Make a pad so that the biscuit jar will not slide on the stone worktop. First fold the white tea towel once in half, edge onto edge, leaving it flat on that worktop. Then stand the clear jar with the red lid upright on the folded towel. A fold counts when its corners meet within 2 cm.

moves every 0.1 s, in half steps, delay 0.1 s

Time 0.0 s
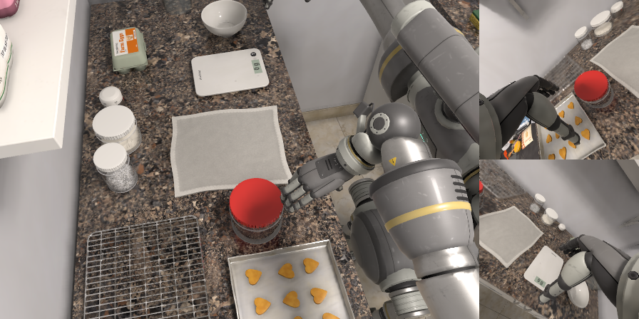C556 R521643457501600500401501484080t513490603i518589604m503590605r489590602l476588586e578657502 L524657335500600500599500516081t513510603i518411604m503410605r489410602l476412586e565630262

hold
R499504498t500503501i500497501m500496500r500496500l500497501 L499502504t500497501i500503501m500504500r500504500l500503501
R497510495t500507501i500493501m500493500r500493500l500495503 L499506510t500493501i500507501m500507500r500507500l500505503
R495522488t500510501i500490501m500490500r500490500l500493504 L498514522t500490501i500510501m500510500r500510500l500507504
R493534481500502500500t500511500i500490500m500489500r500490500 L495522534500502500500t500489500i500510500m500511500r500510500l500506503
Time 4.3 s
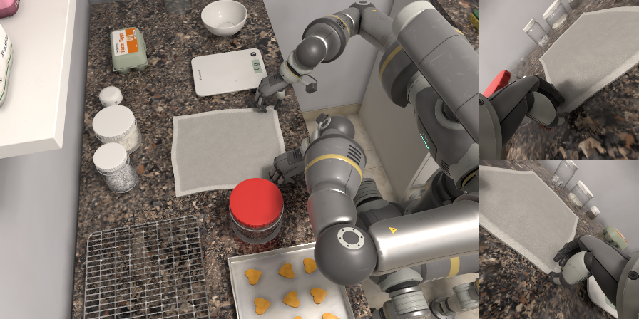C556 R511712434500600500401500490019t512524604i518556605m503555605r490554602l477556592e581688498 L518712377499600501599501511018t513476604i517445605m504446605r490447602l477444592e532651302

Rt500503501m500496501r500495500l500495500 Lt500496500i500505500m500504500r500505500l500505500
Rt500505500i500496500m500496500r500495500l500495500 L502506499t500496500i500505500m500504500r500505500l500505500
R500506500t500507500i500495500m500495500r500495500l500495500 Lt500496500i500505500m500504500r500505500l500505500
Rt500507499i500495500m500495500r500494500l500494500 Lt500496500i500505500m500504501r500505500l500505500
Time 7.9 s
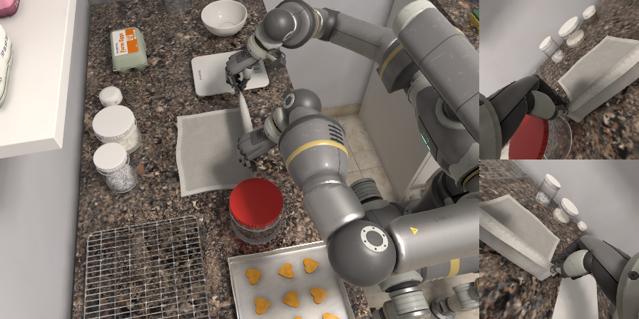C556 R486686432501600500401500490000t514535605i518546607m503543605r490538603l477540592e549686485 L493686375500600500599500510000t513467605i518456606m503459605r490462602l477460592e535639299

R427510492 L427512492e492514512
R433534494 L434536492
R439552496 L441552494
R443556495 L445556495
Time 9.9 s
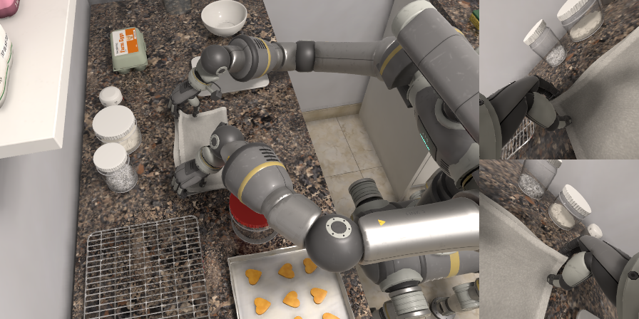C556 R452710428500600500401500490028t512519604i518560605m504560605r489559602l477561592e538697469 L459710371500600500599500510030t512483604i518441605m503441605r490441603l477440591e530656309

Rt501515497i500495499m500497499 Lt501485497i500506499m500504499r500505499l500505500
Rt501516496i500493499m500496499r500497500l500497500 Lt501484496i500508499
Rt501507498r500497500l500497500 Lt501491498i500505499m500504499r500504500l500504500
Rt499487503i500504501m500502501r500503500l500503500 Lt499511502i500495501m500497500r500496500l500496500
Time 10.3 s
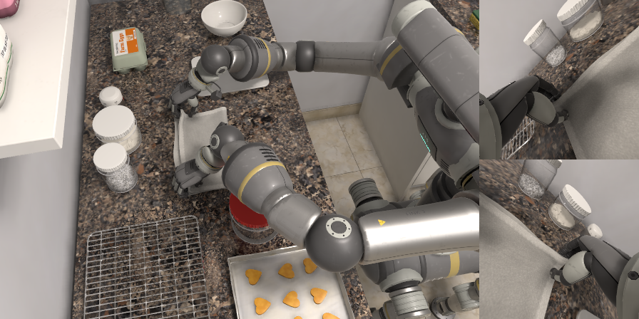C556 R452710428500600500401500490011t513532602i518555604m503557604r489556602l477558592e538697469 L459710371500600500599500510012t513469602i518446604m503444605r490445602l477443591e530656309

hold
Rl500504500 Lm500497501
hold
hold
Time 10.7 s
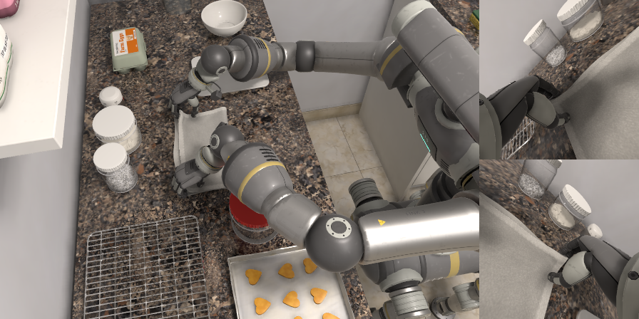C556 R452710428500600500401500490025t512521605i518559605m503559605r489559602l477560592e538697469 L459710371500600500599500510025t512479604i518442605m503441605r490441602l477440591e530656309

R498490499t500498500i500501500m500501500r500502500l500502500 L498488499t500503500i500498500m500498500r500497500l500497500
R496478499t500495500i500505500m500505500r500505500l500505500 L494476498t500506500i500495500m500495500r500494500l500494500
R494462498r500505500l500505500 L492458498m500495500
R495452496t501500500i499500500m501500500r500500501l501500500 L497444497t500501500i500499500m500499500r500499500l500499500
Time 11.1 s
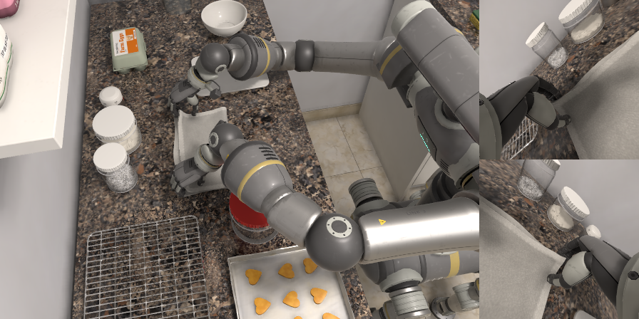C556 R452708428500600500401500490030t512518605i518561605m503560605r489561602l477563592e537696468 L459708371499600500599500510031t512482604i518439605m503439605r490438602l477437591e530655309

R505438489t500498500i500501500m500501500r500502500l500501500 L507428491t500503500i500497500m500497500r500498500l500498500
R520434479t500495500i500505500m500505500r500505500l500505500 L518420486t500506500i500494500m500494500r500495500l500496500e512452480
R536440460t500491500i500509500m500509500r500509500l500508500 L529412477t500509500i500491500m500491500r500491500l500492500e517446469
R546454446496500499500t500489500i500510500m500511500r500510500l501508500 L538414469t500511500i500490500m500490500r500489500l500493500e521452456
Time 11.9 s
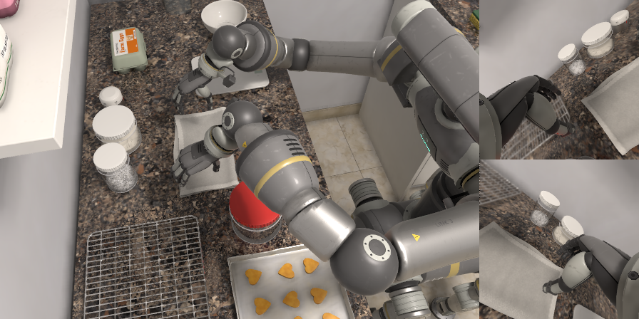C556 R464688413501599489401500490060t512503605i517575606m503576605r489576602l478575592e532692464 L469679361498600508599501512061t512497604i518424605m503424605r490424602l477424591e537641293

R557494422474500497500 L560500434536494506500
R558496425476500497500 L565502429536494504500l500499500
R557496422476500497500 L565504429536494504500l500501500
R557496422474498497500 L564504433536494506500l500499500e593536410
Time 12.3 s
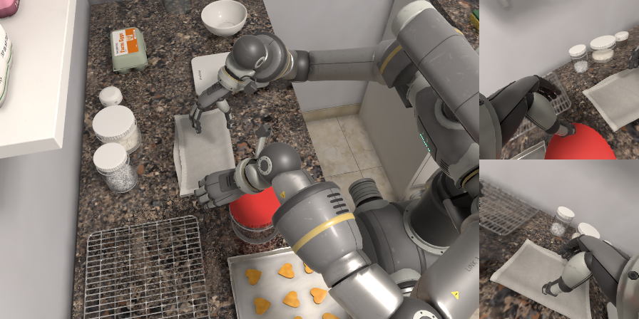C556 R476687396503595470400500490062t512502605i517576605m503576605r489577602l477578591e532699459 L482678348493594534599501517062t512498604i518423605m503423605r490423602l477422591e551647269

R499500502500500500500 L477500523488502497500l500499500
L451496551
R493504511
L500502494
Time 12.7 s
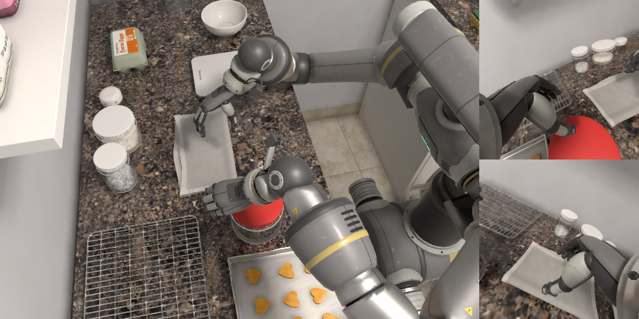C556 R476686395503595469400499490062t512502605i517576605m503576605r489577602l477578591e532699459 L484678347493593536599501517062t512498604i518423605m503423605r490423602l477422590e552648267

R497500497
Re500490508
Re504468532 L497500503
R500498500e505450549
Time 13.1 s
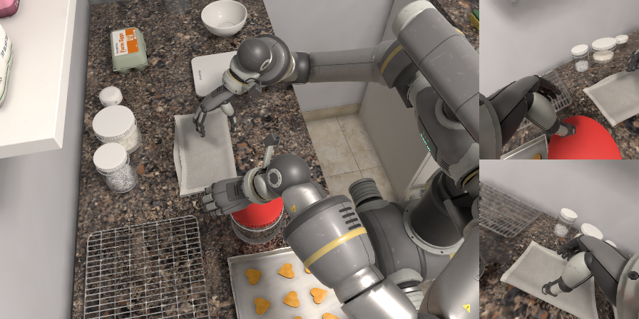C556 R477687395503595469400500490062t512502605i517576605m503576605r489577602l477578591e532699460 L484678346493593536599501517062t512498604i518423605m503423605r490423602l477422591e552648267

Re507442550
Re508442546
Re508442539
Re507444535
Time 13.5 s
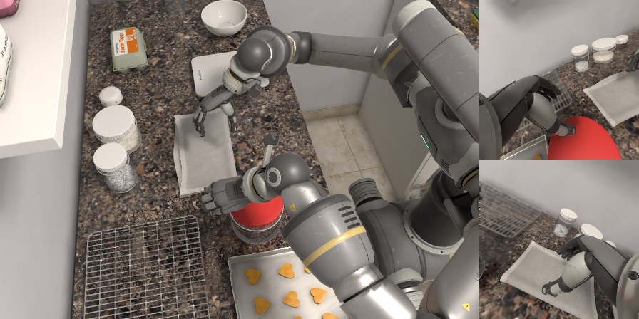C556 R477687395503595469400500490062t512502605i517576605m503576605r489577602l477578591e533687470 L484678347493593536599501517062t512498604i518423605m503423605r490423602l477422591e552648268

R500500500e507444529
Re508444525
Re509446521
Re508448517
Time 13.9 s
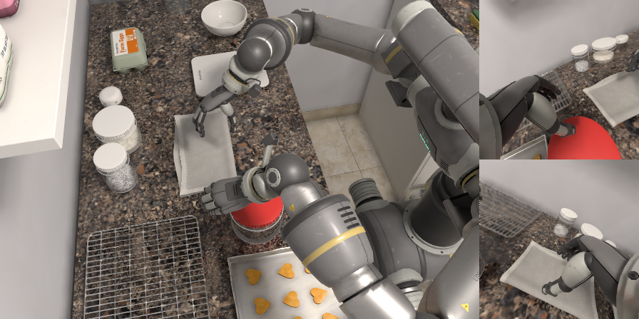C556 R477687395503595469400500490062t512502605i517576605m503576605r489577602l477578591e535674476 L484678347493593536599501517062t512498604i518423605m503423605r490423602l477422591e552648268

Re506450514
Re506456510
hold
hold
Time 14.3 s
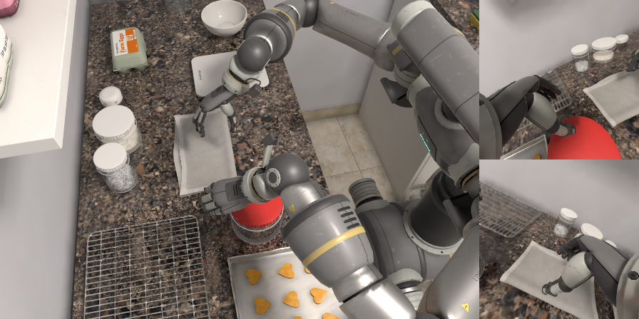C556 R477687395503595469400500490062t512502605i517576605m503576605r489577602l477578591e536664479 L483678347493593536599501517062t512498604i518423605m503423605r490423602l477422591e552648268

hold
hold
R504500493 L506500493
R513500485 L514500487
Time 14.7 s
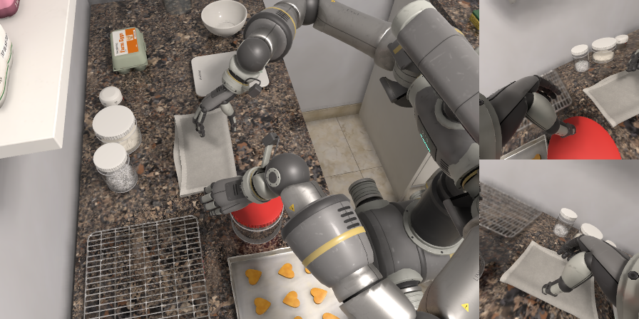C556 R476687395503595469400500490062t512502605i517576605m503576605r489577602l477578591e537663479 L483678347493593536599501517062t512498604i518423605m503423605r490423602l477422591e552648268

R522498473 L523500475504500501500
R527498462498500499500 L532500465508498502500
R532498453486498498500 L539502457516496502500
R536498452474498497500e500506500 L541502455524496503500
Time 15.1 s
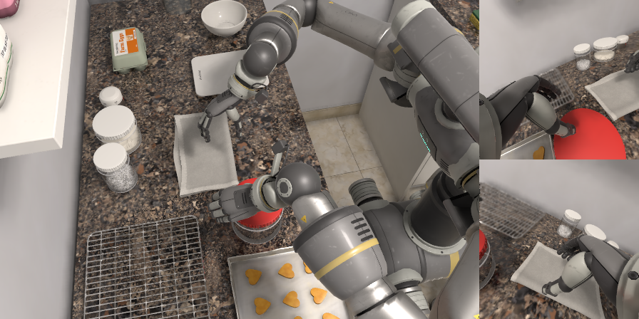C556 R481686390503595468400500490062t512502605i517576605m503576605r489577602l477578591e534663477 L488678342492592538598501518062t512498604i518423605m503423605r490423602l477422591e558650262

R542498447472500496500 L541506455528496504500
R546496440476500497500 L539512457524496504500e575524452
R541496443480498497500 L535524462514498502500e566516464
R533498455484498498500 L529532469
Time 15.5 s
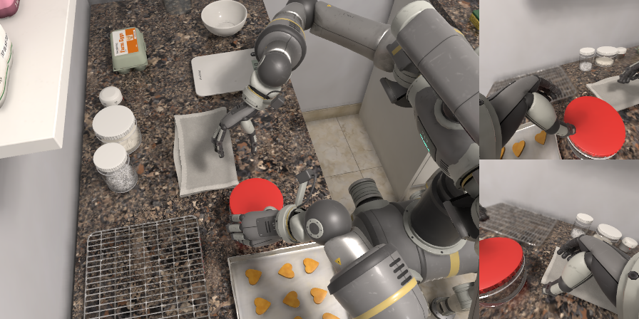C556 R491685375505586450401500489062t512502605i517576605m503576605r489577602l477578591e532666475 L498680331487582555598501521062t512498604i518423605m503423605r490423602l477422591e576657249

R523498471488500499500 L520530481
R514500481492500498500 L511522489
R505500491
hold
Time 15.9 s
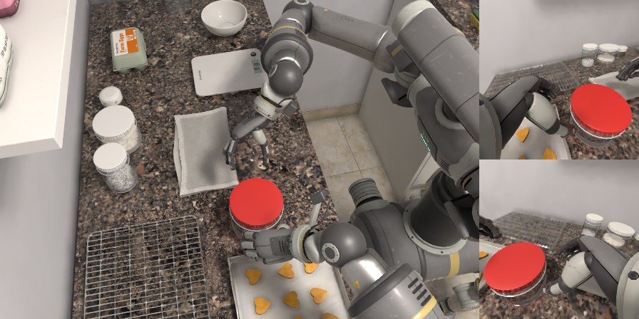C556 R495685369507582443401501489062t512502605i517576605m503576605r489577602l477578591e531667473 L502685328488582556598500521062t512498604i518423605m503423605r490423602l477422591e581659247

R500500500
hold
hold
hold
R500508500 L500510500
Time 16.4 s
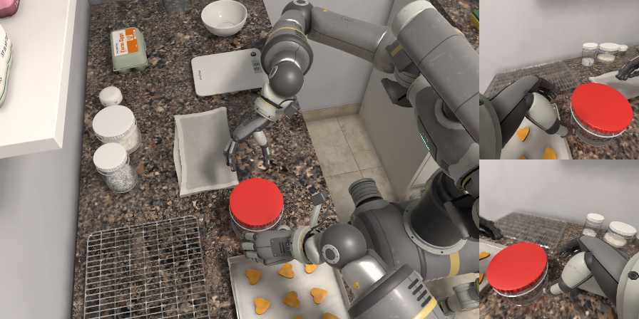C556 R495685369507582443401501489062t512502605i517576605m503576605r489577602l477578591e531668473 L502685328488582556598500521062t512498604i518423605m503423605r490423602l477422591e581659247

R501520498499500502500 L499522502
R501538496 L499538504500498500500
R499550496 L498550506
R500552494 L498552508
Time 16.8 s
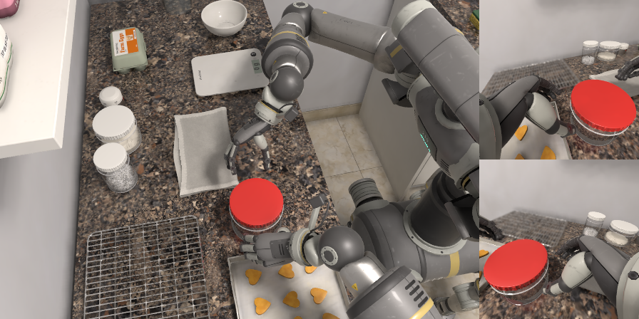C556 R495691368506582443401500489062t512502605i517576605m503576605r489577602l477578591e532672473 L502691328487582556598500522062t512498604i518423605m503423605r490423602l477422591e581662247

R501546488 L497546510
R503532480 L497532518
R505516474 L495518526
R503506476e485500479 L495506526
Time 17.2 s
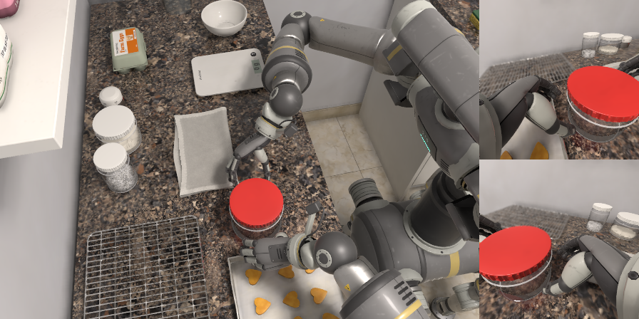C556 R496699365506582443401500489062t512502605i517576605m503576605r489577602l477578591e530676470 L501700331487582556598500522062t512498604i518423605m503423605r490423602l477422591e577666249

R503502480 L496502522
R503498482 L497500518e483496508
R505500481 L497500518e483496508
R505500481t503505501i501496501m500498500r500497500l500498501 L497500518t503499501i501501500e485500508
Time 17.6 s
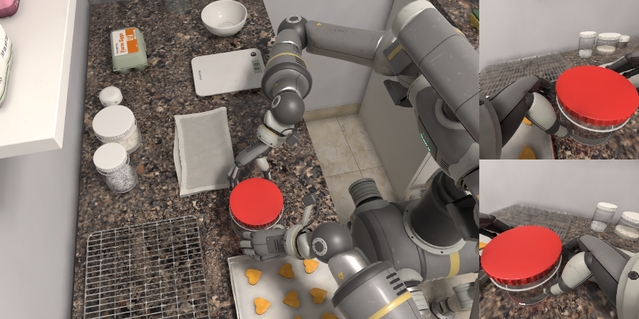C556 R496700361506582443401500490063t511501605i516578605m503576605r489577602l477578591e528676467 L500700335487582556597500522063t510499604i517423605m503423605r490423602l477422591e574666250

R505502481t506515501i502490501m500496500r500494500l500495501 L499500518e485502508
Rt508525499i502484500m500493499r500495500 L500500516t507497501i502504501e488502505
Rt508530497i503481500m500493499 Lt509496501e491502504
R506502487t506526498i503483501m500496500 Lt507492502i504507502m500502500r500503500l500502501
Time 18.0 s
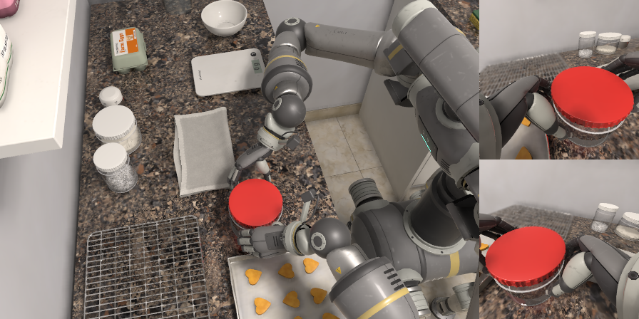C556 R496700360505582443400500490061t508503604i514580605m503573605r489572602l477573592e527676465 L500700336487582555597500523067t506500604i514419604m503423605r490423602l477422591e573665251

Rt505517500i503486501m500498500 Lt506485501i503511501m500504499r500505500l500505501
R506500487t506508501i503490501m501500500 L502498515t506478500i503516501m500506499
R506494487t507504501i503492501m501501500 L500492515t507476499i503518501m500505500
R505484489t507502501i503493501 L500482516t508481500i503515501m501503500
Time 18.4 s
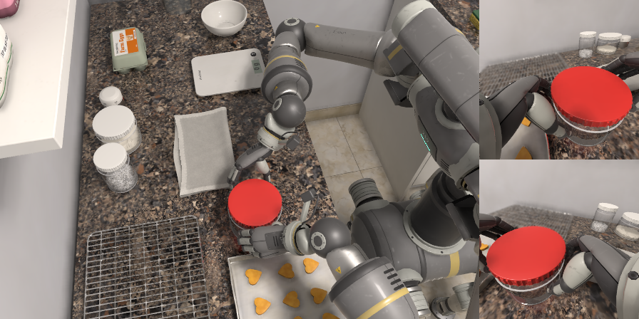C556 R496699360505582443400500491060t506504604i514580604m503573605r489571602l477573592e527676465 L500700336487583555597500524062t505497604i514419604m503426605r490428602l477427592e572665251

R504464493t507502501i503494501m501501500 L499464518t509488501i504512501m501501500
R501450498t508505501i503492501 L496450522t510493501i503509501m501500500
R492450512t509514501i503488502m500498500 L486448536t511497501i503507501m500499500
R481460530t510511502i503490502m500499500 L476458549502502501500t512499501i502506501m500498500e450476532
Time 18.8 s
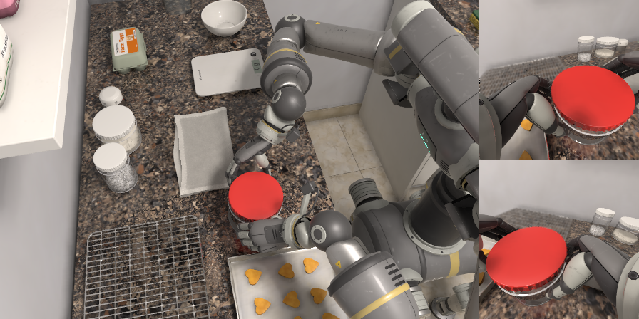C556 R496693361505582443400500490068t505498604i514583604m503576605r489571602l477573592e526673466 L499693338487582555597500523058t503495604i515420604m503427605r490428602l477427592e571663252

R468476549 L464474569t512498501i502505501m500498500e434482544
R460490562t510508501i502490501m500499500 L457488581t511497501m500498500e424492558
R454498570 L451496588e421498569
R453498574 L449498594t510498501i502505501e423498576
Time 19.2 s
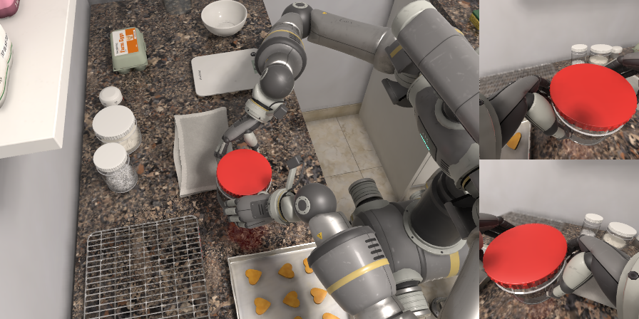C556 R489687372506582443401500490066t506500604i515582604m503575605r489571602l477573592e532669474 L492687349487582555597500523065t504499603i515418604m503425605r490428602l477427592e558659260

R452500576 L449500596e428500582
R452500576t510509502 L449500596t510497501i502506501e433500583
R453500574 L447500593t511495502i502507502m500501501e441498585
R453500572 L450498590t512494502m500501500e449498588
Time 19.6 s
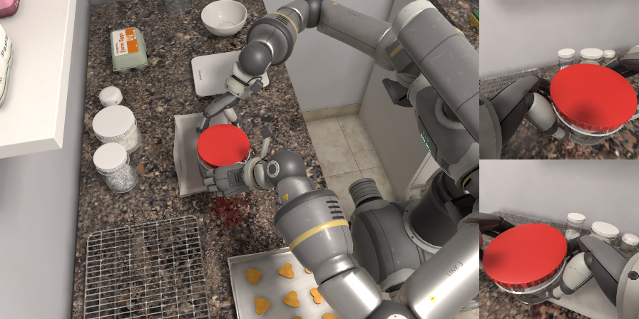C556 R477687390506582443401500490066t506500604i514582604m503575605r489571602l477573592e541668483 L481687367487582555597500523066t504500603i515418604m503424605r490428602l477427592e543659277

R458502563t510509501 L456498583t512492502i501508501e457500581
R464506554 L463504575t512487502i501510501m500502500e465504573
R469516543 L466514563t512478501i501514501m500504500e474508563
R476520535 L472520555t512475500i501516501m500505500e481510555
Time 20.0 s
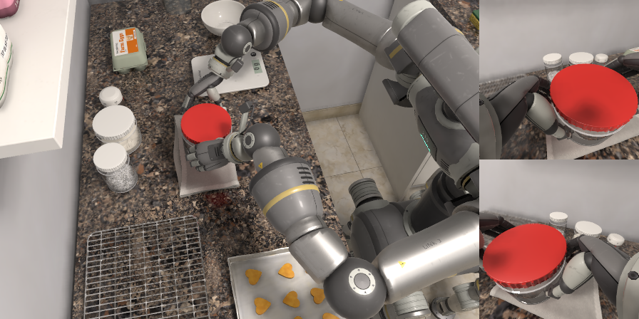C556 R466688408506582443401500490066t507500604i514582604m503575605r489571602l477573592e546668487 L470688385487582555597500522064t505499604i515419605m503426605r490428602l477427592e533659296

R486520519 L482518541t512477500
R493518504 L490514528t513480500i501515501m500502500
R499510496 L497508518t513483500i501513501m500501500
R503504490 Lt513485501i501511501
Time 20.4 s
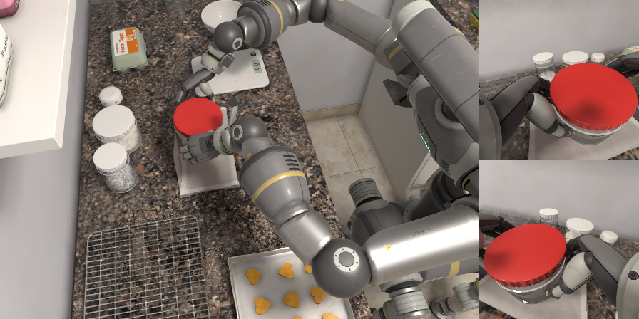C556 R463691413506582443401500490066t507501604i514583604m503575605r489571602l477573592e546668488 L466692390487583555597500522061t505497604i515420605m503427605r490428602l477427592e532661301

Lt514487501
Lt514489501i501510501m501500500
Lt514490501i501509501
R505506489 L501502511
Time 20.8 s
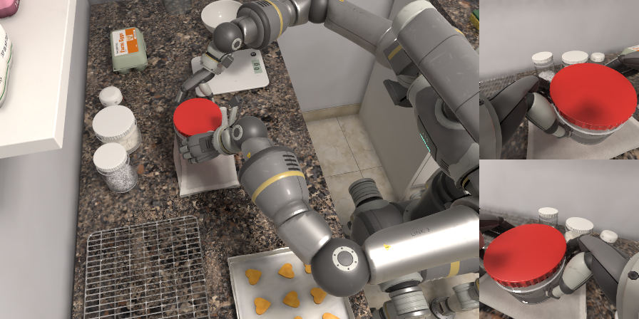C556 R463692413506582443401500490066t507500604i514582604m503575605r489571602l477573592e546668488 L466692390487582555597500522062t505498604i514419605m503427605r490428602l477427592e532661301

R505512489 L501508511i501510501
R503518488 L501514511
R503520488m501499500 L499518510m500499500
R503518488 L501516511
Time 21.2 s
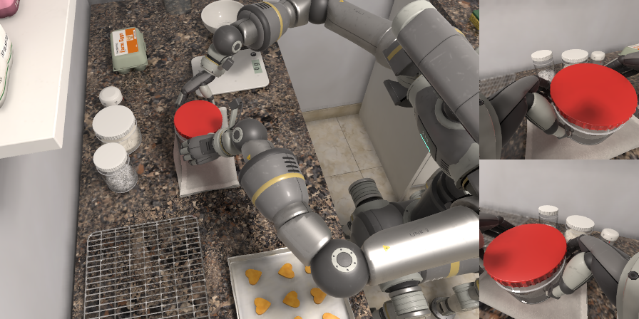C556 R463695413506582443401500490066t507500604i514582604m503575605r489571602l477573592e547669488 L466695390487582555597500522063t505498604i514419605m503427605r490428602l477427592e532663301

R503514488 L501512511t513490501i501509501
R503512488 L501510511
R505512489 L501508511t514489501
L501504511t513490501i501508501
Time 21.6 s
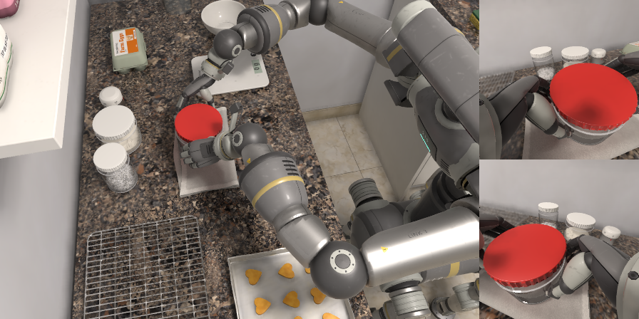C556 R463697413506582443401500490066t507500604i515582604m503575605r489571602l477573592e547670488 L466698391487582555597500522063t505499604i514419605m503426605r490428602l477427592e532664301

hold
R504502487 Lt513491502
Rt510508502i501490502 Lt512492502i501507501
R503502488t508506501i501493501m500499500 L502500509t509494501i501505501
R503500497t503502501i500498501 L504498501t503498500i501502500
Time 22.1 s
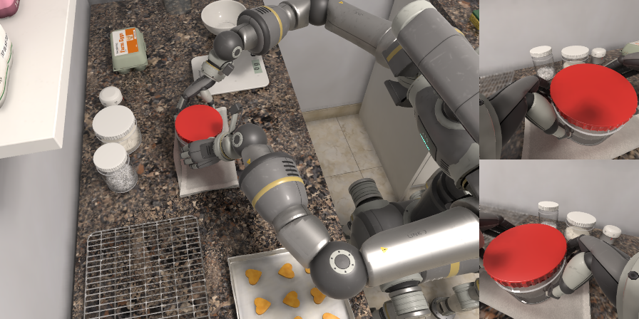C556 R463698413506582443401500490066t507500604i514582604m503575605r489571602l477573592e547670488 L466698390487582555597500522064t505499604i514419605m503426605r490428602l477427592e532665301

R502498509t500500499i500501500m500501500 L505496491t501500500i500499500
R497496524t500499500r500501500l500501500 L506496477t500501500m500499500r500499500l500499500e506494477
R496494538i500501500m500502500r500502500l500502500 L508494465i500499500m500498500r500498500l500498500e512492466
R498486539t501496500i501502500m500506500r500506500l500505499 L511486461t502503500i501497500m500494500r500494500l500495499e515490463
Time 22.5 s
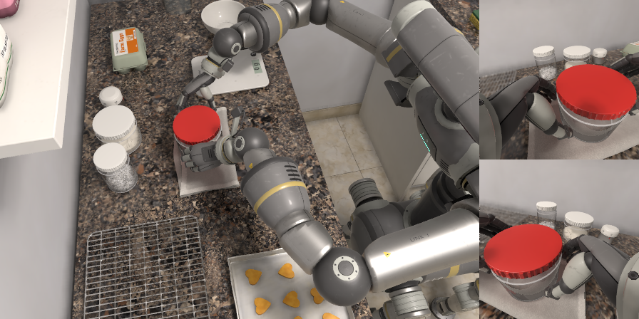C556 R463698417506582443401500489067t507500604i514583604m503576605r489572602l476574592e548670489 L467698387487582556598500522065t506500604i514418605m503425605r490428602l477426592e533665298

R502476536t503494500i502504500m500509500r500512500l500510496 L514476464t504506501i502495500m500490500r500488500l500491496e514486464
R510462532t504492500i502505500m500510500r500515500l500510495 L520464472t505509500i502493499m500489500r500489500l500490495e513480468
R519450528t504493499i502504500m500508500r500509500 L526450480t504508499m500491500r500491500l499491495e512472472
R525434530m500505500r500506500l500506497 L532434482t503504499i501498500r500494500l499494497e513464475
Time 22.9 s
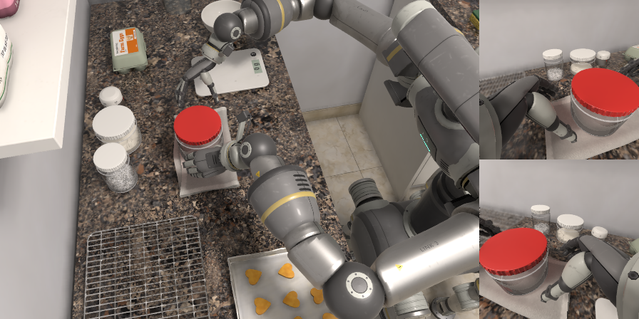C556 R464690425506582443401500489080t511491603i517590604m503587605r489587603l477583588e553667492 L472690380487582556597500522081t510509604i517411604m503413605r490415602l478417588e536660289

R529426531 L536424481r500495500l499495497e516458473
R528432526 L536432483m500499500e515462477
R523444523 L529446485t501501500r500499500e513470483
R515462514500500500500 L517462490e510478488
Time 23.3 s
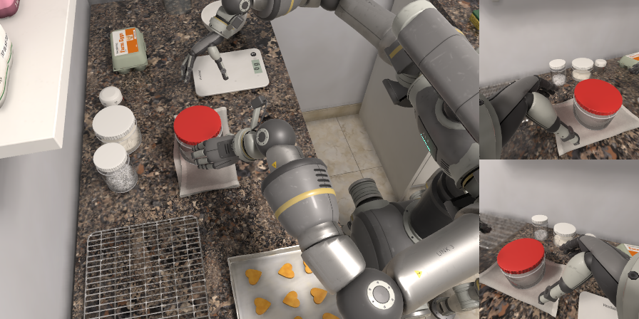C556 R470676430506582443401500489080t512490603i517589604m503589605r489590603l477587586e557664494 L478676376487582556597500522081t512510603i517411604m503411605r489410602l477414587e539653285

R508476508 L510474494
R503490505 L505490497
R499498502
hold
